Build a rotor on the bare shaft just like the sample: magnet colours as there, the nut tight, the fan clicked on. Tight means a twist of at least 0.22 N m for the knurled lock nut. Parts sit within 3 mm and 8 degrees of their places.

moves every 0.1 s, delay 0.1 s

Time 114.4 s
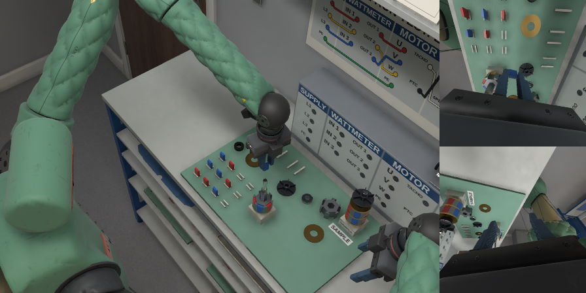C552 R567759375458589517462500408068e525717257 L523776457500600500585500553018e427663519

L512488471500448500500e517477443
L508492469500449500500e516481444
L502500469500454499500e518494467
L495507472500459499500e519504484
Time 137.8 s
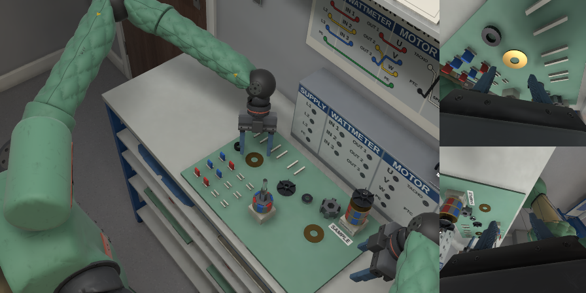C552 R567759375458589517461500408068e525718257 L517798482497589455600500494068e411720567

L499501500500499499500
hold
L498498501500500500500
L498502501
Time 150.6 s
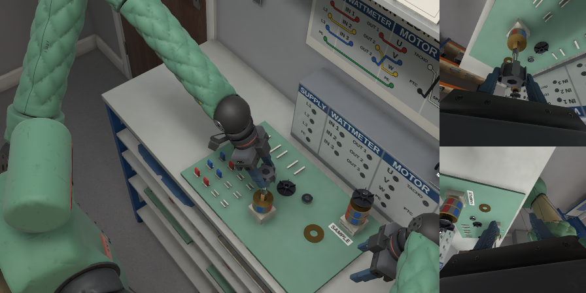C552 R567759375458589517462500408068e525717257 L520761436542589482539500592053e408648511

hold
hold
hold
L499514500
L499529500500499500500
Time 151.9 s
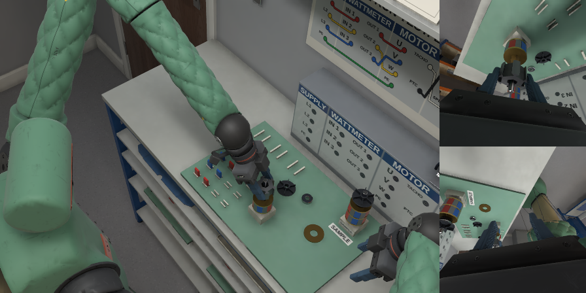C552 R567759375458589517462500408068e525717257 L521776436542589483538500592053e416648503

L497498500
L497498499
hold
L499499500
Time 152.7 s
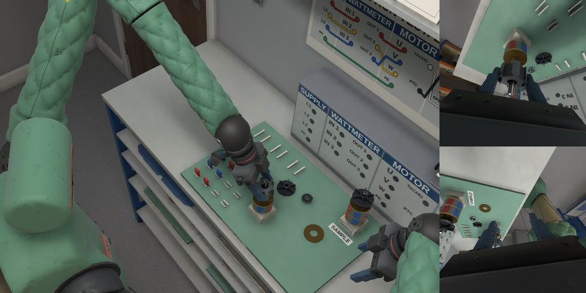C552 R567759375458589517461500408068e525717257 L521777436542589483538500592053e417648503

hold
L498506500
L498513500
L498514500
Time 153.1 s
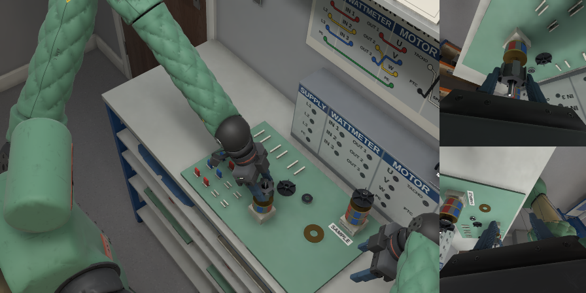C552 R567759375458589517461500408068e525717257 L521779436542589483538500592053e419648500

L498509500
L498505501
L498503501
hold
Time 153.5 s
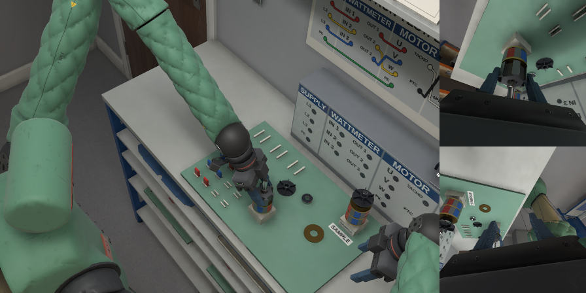C552 R567759375458589517461500408068e525717257 L521783436542589483538500592053e421647497

hold
L499498500
hold
hold
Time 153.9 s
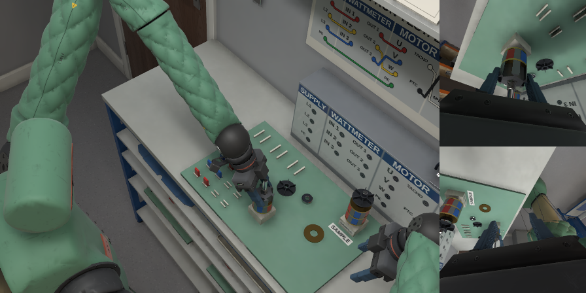C552 R567759375458589517461500408068e525717257 L521784436542589483538500592053e421647497

hold
L499499500500500499515
hold
hold
hold
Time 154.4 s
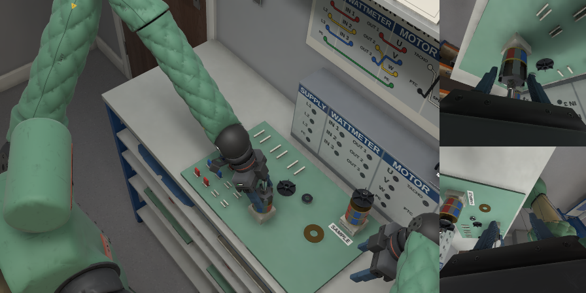C552 R567759375458589517461500408068e525717257 L521784436542589483538500592068e421647496

L496494502500501500500
L491485503500503501500
L487476506501510502500e487521550
L484472510502519503500e486537570
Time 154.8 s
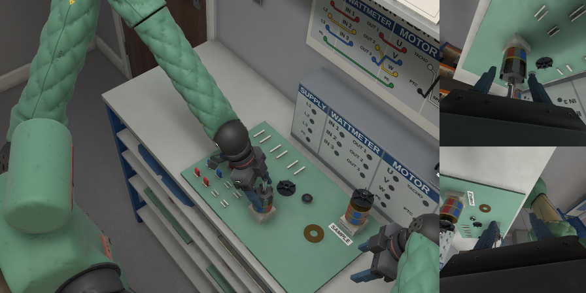C552 R567759375458589517461500408068e525717257 L518779437540590481544500590068e416650507

L482471512503525505500
L480474518504531506500
L479477525506538507500
L479488531508543506500e499555551
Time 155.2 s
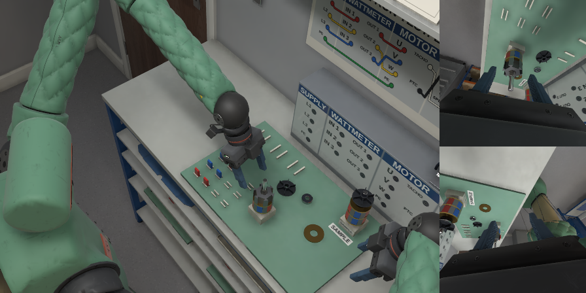C552 R567759375458589517461500408068e525717257 L511768445523594473578499563068e410671538

L479499535509548505500e504548538
L481512536510549504500e510541527
L485521536511550502500e514536520
L487529535512551500500e515532515
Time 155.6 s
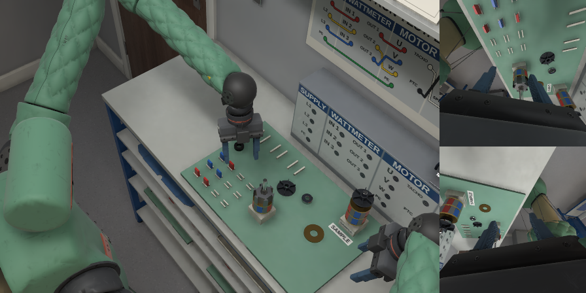C552 R567759375458589517461500408068e525717257 L504770458502597478600499506068e409684549

L489534533512551498500e513529513
L490538531511548496500e509529513
L491540528509544495500e505528513
L493535521507533495500e504524511
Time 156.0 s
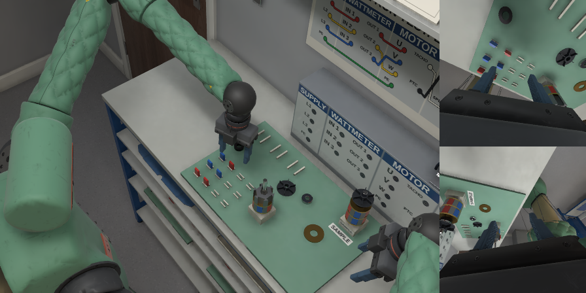C552 R567759375458589517462500408068e525717257 L500787473497600496575499434068e411699557

L496529513504521497500e506519508
L498518505502511498500
hold
hold
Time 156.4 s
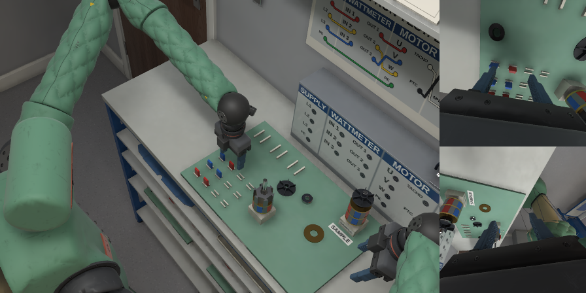C552 R567759375458589517461500408068e525717257 L500796476500600500559500420068e412703559

hold
L498499501500500500460
hold
L499499500
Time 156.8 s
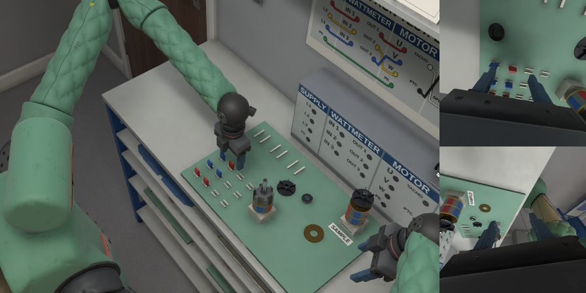C552 R567759375458589517461500408068e525717257 L499796476500600500559500420063e411703560

hold
hold
hold
hold
L498503501500499500500
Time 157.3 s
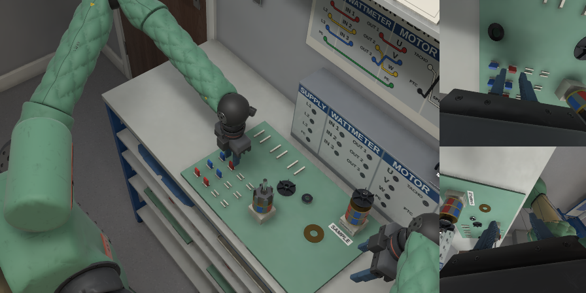C552 R567759375458589517461500408068e525717257 L500796476500600500559500420028e412703559

L499510501500498500500
L499513500
L499510500
L499505500
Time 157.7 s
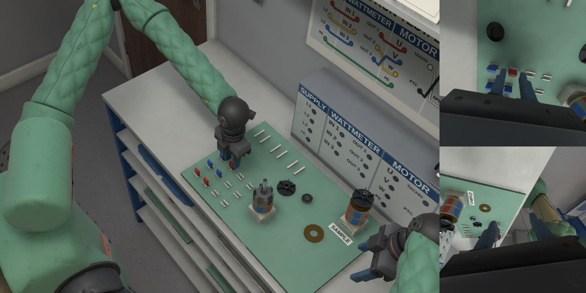C552 R567759375458589517461500408068e525717257 L500801476500600500561500421028e413706560

hold
hold
L498498500500500500488
hold
hold
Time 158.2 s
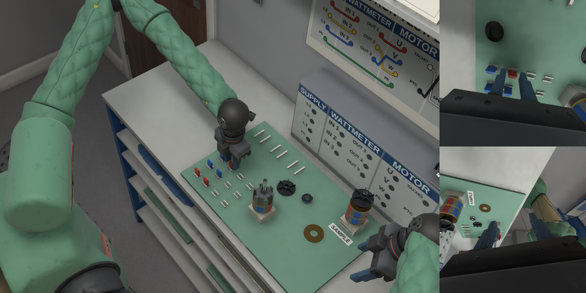C552 R567759375458589517461500408068e525717257 L500801476500600500561500421028e414706560

hold
hold
L499492500
L499481499500501500500e500493497
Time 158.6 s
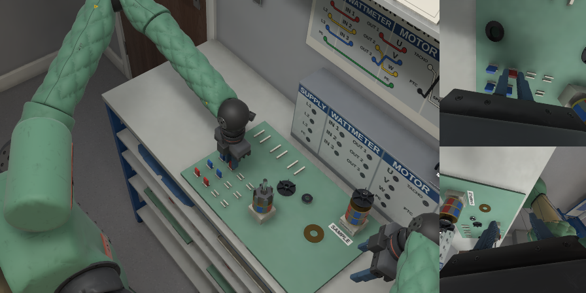C552 R567759375458589517461500408068e525717257 L500801476500600500561500421018e414706560

L501466493500505500500e501486493
L504454482500510500500e506482489
L508450469500515500500e517481483
L512453459500518500500e527482478
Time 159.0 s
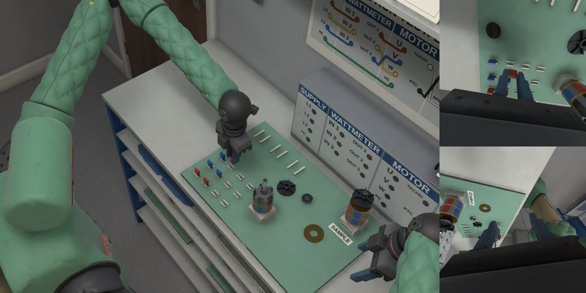C552 R567759375458589517461500408068e525717257 L501789473500600500555500416018e413700557

L515460451500520500500e536484473
L516467447500520500500e541487470
L517476447500518500500e544491468
L518484449500515500500e544495468
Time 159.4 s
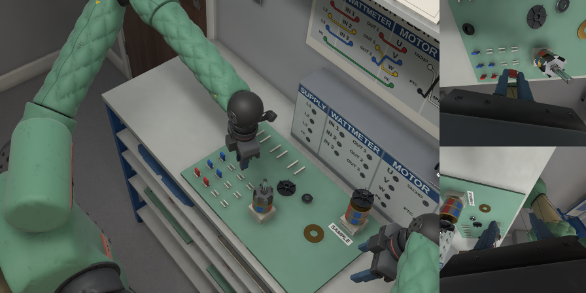C552 R567760375458589517461500408068e525717257 L507772453500600500530501405018e425692546

L515495462499510500500e537501475
L512504478499506499500
L507507491499503499500
L501506499
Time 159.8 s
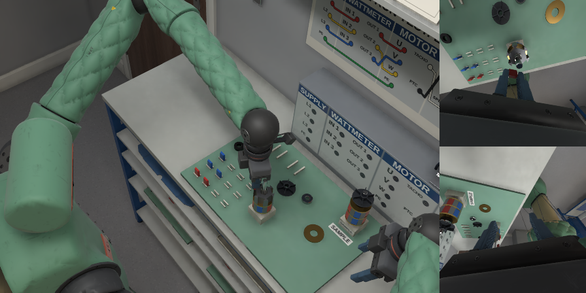C552 R567759375458589517462500408068e525717257 L514769436500600500514500401018e438690536

L499503500
L498501500
L499500499
L499500500
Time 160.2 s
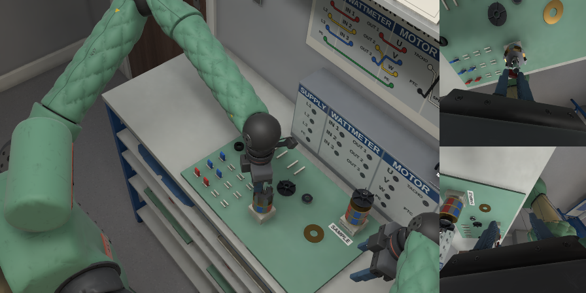C552 R567759375458589517462500408068e525717257 L514771436500600500513500401018e440691535

hold
L498499501
hold
hold
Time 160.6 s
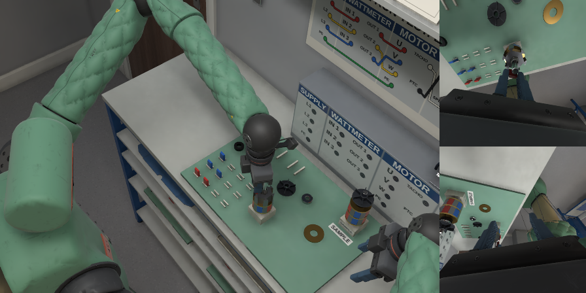C552 R567759375458589517461500408068e525717257 L514772436500600500513500401018e440691535

hold
L498500500
L498501501501501500500
L498501501
L498501500
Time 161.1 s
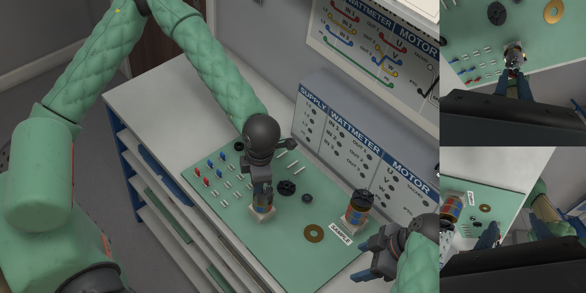C552 R567759375458589517461500408068e525717257 L514772436500600500512500401018e440691535

L498502500
L499503500
L499504501
L499504501
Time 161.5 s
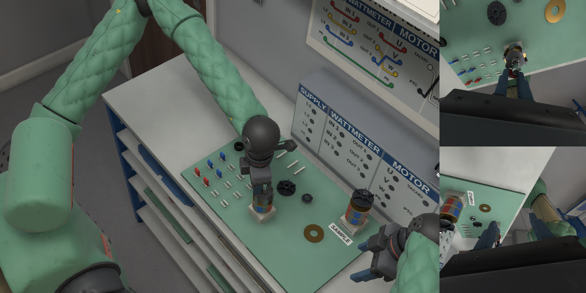C552 R567759375458589517461500408068e525717257 L514774436500600501512501401018e441692535

L498504500
L498504500
L498504500
L499504500
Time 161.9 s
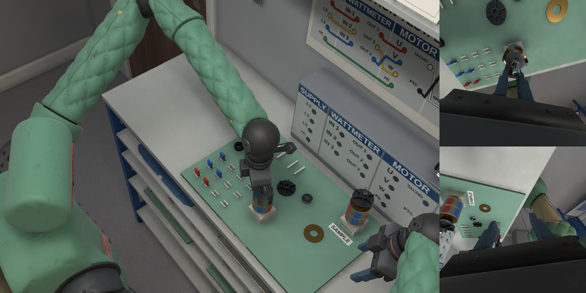C552 R567759375458589517461500408068e525717257 L514776436500600501512501401018e442693536

L499504500
L499504500e505504498
L498502501e504503498
Le504504499
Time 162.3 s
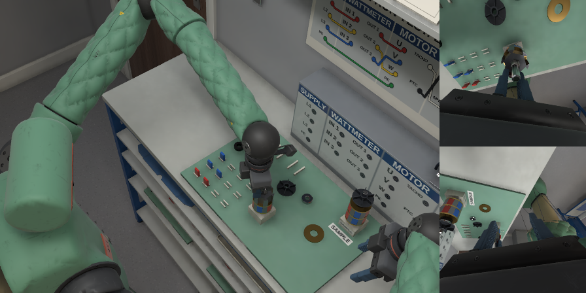C552 R567759375458589517461500408068e525717257 L514778436500600501512501401018e442694535

hold
L499499500
hold
hold
L498499500500500500510
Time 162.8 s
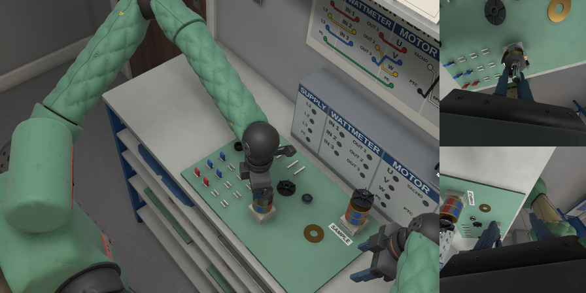C552 R567759375458589517461500408068e525717257 L514779436500600501512501401018e442694535

hold
hold
hold
L498497501
L495491501
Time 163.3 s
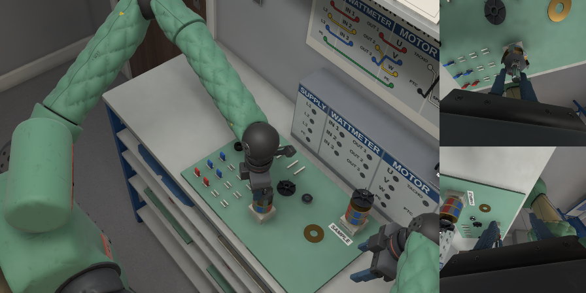C552 R567759375458589517461500408068e525717257 L514779436500600501512501401028e442694535

L491486503500498500500
L485488510500495500500e488496507
L480495521500492500500e480498515
L473505534499487500500e470503524
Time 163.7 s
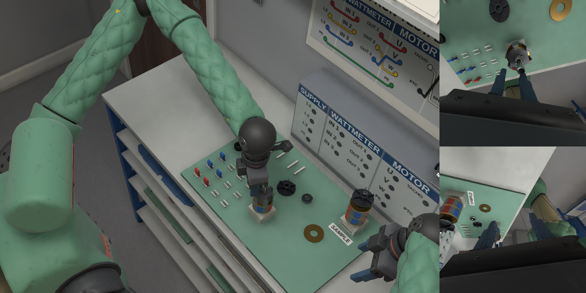C552 R567759375458589517462500408068e525717257 L511775438500600501515501401028e438692537

L469513542499482500500e464508529
L468521546500479500500e462511530
L469526546500478500500e463513528
L471529541500480500500e468515524
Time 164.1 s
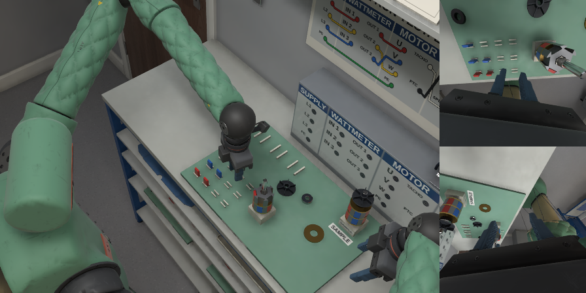C552 R567759375458589517461500408068e525717257 L498782457500600500542500409028e418695552

L476530533500484500500e476516520
L485527522501489500500
L493520511501494500500
L497510503
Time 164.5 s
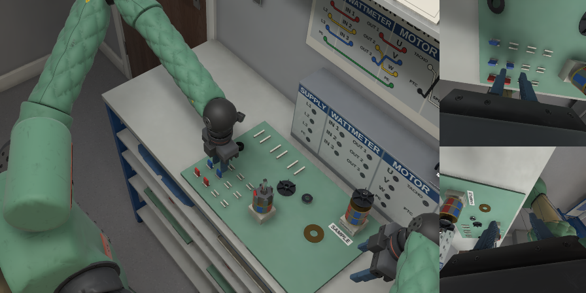C552 R567759375458589517461500408068e525717257 L490794469500600500560500420028e410700558

hold
hold
L498499500
L498505501
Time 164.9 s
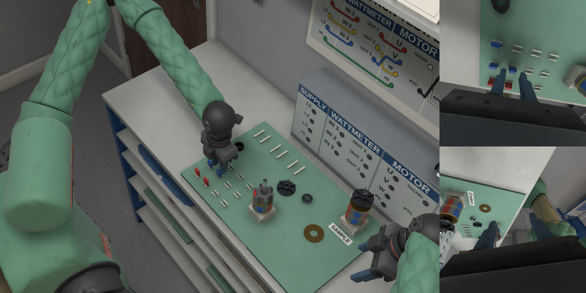C552 R567759375458589517461500408068e525717257 L490796469500600500561500420028e410700558

L499512501
L499513500
L499508500
L499503500
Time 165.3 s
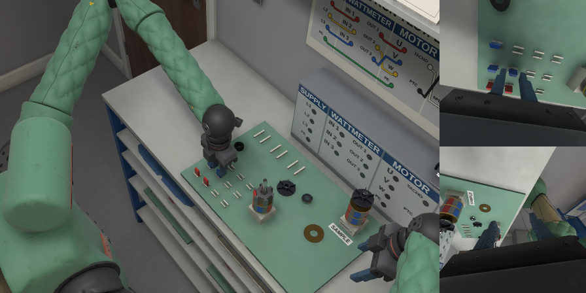C552 R567759375458589517461500408068e525717257 L490800469500600500561500420028e412702559

hold
hold
hold
L499499500500500500488
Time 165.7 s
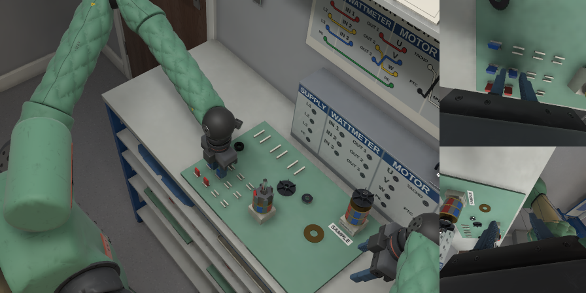C552 R567759375458589517461500408068e525717257 L490801469500600500561500420028e412703559

hold
hold
hold
L498497500
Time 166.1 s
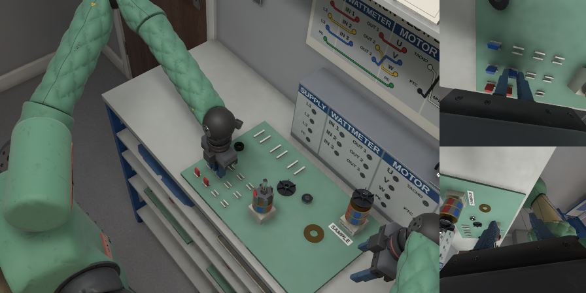C552 R567759375458589517461500408068e525717257 L490801469500600500561500420018e413703559

L498488500e499496498
L499478498e498491496
L500465490e500485492
L501458480500499500500e506480487
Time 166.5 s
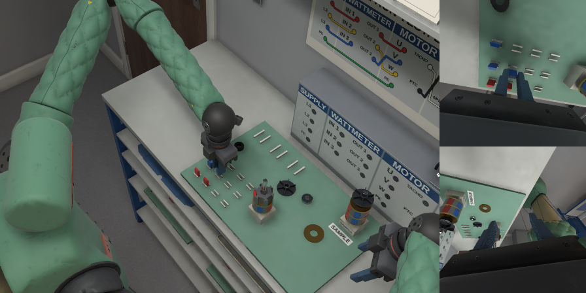C552 R567759375458589517461500408068e525717257 L490793467500600500561500420018e411698557

L506457468500495500500e516475479
L511458459500490500500e526472471
L517464455500485500500e533472466
L523469454499481500500e536473462
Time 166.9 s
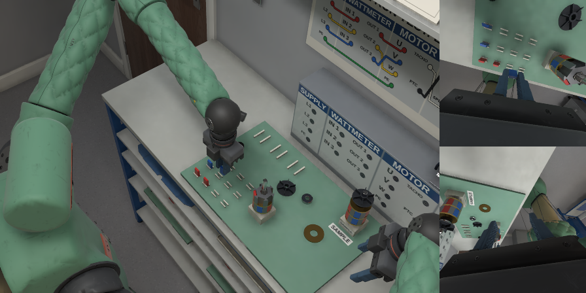C552 R567759375458589517461500408068e525717257 L493778454500600501568500427018e415689549

L530474456499478500500e539476458
L536478459500478500500e540480456
L539486467500481500500e539489460
L537495477500486499500e534497469
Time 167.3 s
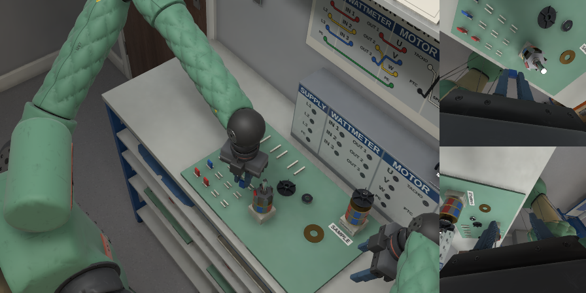C552 R567760375458589517462500408068e525717257 L509768434499600501588501453018e433676528

L527503490500491499500e526504482
L515508499499495499500e518507492
L505507503e511508498
L500504502
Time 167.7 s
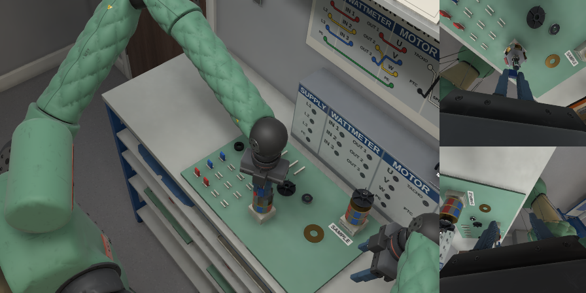C552 R567759375458589517462500408068e525717257 L518770431500600500592500462018e438676523

L498502500
L499501500
L499501500
hold
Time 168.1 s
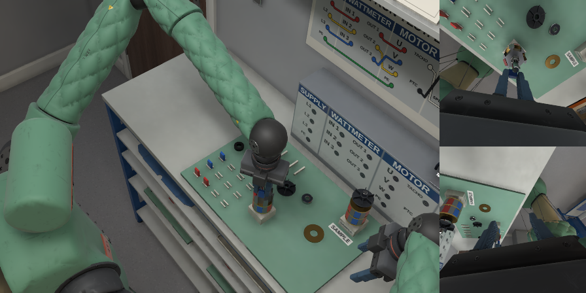C552 R567759375458589517461500408068e525717257 L518771431500600500592500462018e439677523

hold
hold
hold
hold
hold
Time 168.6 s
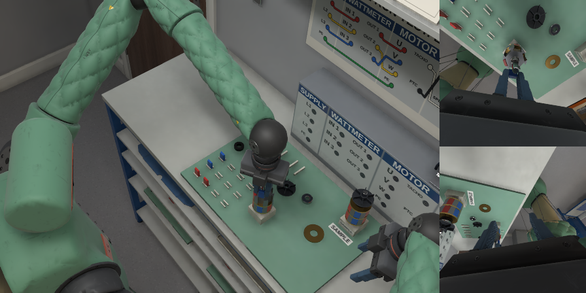C552 R567759375458589517461500408068e525717257 L518771431500600500592500462018e439677523

L499500500
L498501500
L498502500
L498502500
L499502500
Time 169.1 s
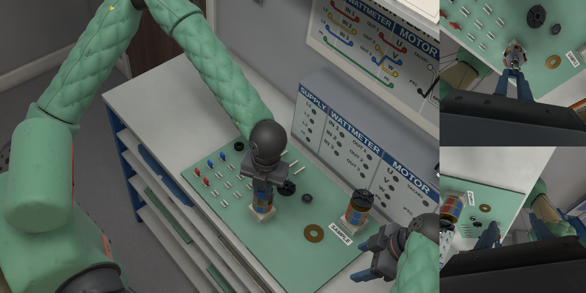C552 R567759375458589517461500408068e525717257 L518773431500600500592500461018e439677523

L499503501
L499504501
L498504500
L498504500
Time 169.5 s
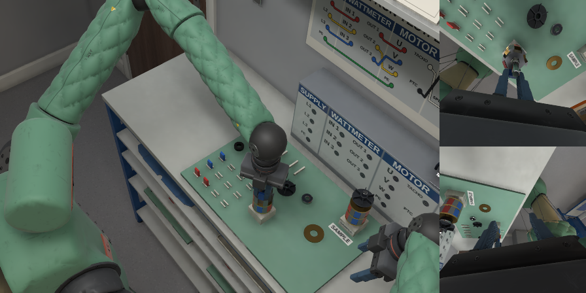C552 R567759375458589517461500408068e525717257 L518775431500600500592500462018e440678523

L498504500
L499504500
L499504500
L499504501
